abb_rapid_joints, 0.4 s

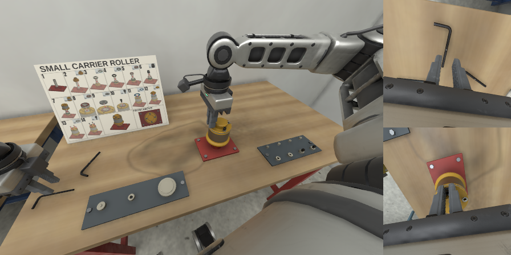R joints 108 61 -100 122 100 -90 -18, 363 -234 139, 0 0 -100, 98 -20 0, 8. L joints 98 57 -108 107 91 -78 -55, 425 259 48, 0 0 -100, 97 -26 0, 22. Torso joints 365. Base. Camera 113 -37 421, 64 -32 -70, -45 -89 0
T_ROB_R: MoveAbsJ [107.5,61.4,-100.0,122.4,100.0,-90.4,-18.3], vmax, fine, tool0;
T_ROB_R: g_MoveTo 8.4;
T_ROB_L: MoveAbsJ [98.0,56.8,-108.0,107.4,90.7,-78.0,-55.4], vmax, fine, tool0;
T_ROB_L: g_MoveTo 21.7;
Set_torso [364.6];
Set_base [0.0,0.0,0.0];

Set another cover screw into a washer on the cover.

T_ROB_R: MoveAbsJ [108.5,61.4,-99.1,122.2,101.2,-91.6,-18.4], vmax, fine, tool0;
T_ROB_R: g_MoveTo 23.4;
